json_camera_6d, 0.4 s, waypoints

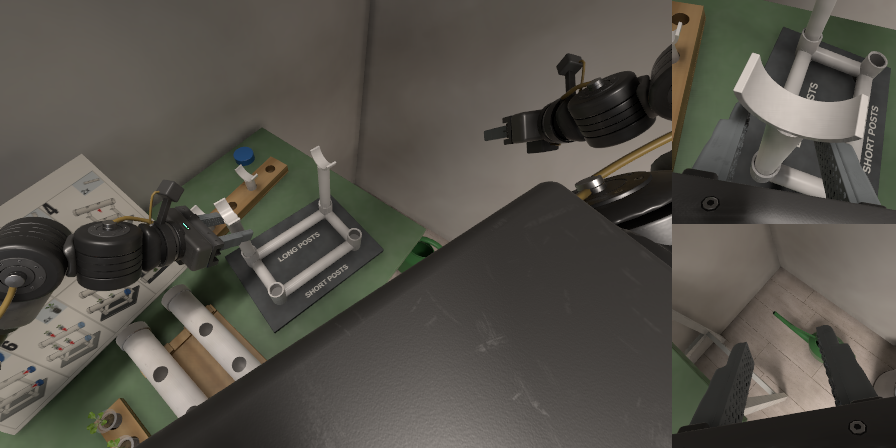R 335 -183 606, -14 -16 98, 98 -18 11, 48. L -190 5 574, 53 -17 83, 74 57 -35, 48. Base. Head -33 59. Camera 662, 0 -52 -85
{"right": {"position": [0.335, -0.183, 0.606], "rotation": [-0.156, -0.972, -0.177, 0.978, -0.177, 0.110], "gripper": 0.048}, "left": {"position": [-0.190, 0.005, 0.574], "rotation": [0.416, -0.802, -0.428, 0.742, 0.572, -0.351], "gripper": 0.048}, "base": [0.000, 0.000, 0.000], "head": [-0.571, 1.024]}

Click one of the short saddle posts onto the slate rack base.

{"right": {"position": [0.332, -0.184, 0.612], "rotation": [-0.169, -0.969, -0.179, 0.974, -0.192, 0.119], "gripper": 0.048}, "left": {"position": [-0.231, 0.020, 0.509], "rotation": [0.416, -0.803, -0.426, 0.741, 0.571, -0.352], "gripper": 0.048}, "base": [0.000, 0.000, 0.000], "head": [-0.571, 1.024]}
